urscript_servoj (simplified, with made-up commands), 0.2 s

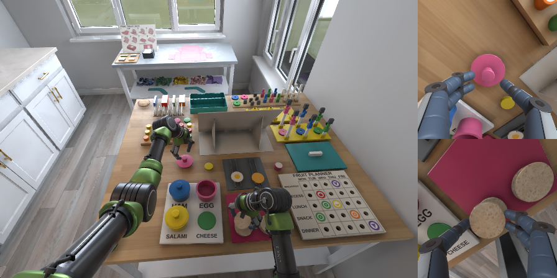R joints -2 -10 124 -148 89 -48, 421 -152 930, 0 0 -100, -55 -84 0, 59, tips 0 -39 146, 12 37 147, -12 38 147. L joints -6 46 46 30 -64 130, 763 95 942, 0 0 -100, 64 -77 0, 44, tips 0 31 145, 12 -30 147, -12 -30 147. Torso joints 683. Base. Camera 115 -4 1691, 70 -3 -71, -5 -100 0
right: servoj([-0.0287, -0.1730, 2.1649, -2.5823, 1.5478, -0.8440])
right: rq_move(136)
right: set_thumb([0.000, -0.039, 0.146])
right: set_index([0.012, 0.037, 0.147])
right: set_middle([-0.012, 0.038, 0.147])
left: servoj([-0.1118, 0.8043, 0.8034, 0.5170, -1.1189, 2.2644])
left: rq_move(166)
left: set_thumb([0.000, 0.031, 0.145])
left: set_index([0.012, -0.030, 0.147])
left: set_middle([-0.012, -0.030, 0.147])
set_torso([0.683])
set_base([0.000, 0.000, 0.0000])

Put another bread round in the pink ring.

right: servoj([-0.1118, -0.0496, 2.1145, -2.5953, 1.5970, -0.7821])
right: rq_move(167)
right: set_thumb([0.000, -0.033, 0.145])
right: set_index([0.012, 0.032, 0.146])
right: set_middle([-0.012, 0.034, 0.146])
left: servoj([-0.1116, 0.8058, 0.8002, 0.5176, -1.1178, 2.2634])
left: set_thumb([0.000, 0.031, 0.146])
set_base([0.000, 0.000, 0.0001])
